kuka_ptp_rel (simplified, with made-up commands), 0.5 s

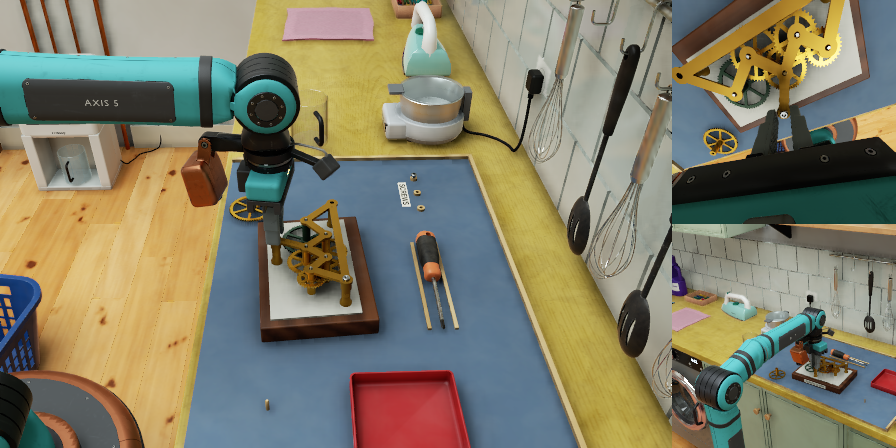R joints -4 -6 100 0 86 -167, 594 43 105, 0 1 -100, -16 -99 -1, 17. Camera 654 -714 694, 3 79 -61, 100 -4 1

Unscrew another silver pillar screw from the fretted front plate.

PTP_REL {A1 -0.01, A2 0.05, A3 -0.05, A4 -0.11, A5 0.07, A6 58.35}
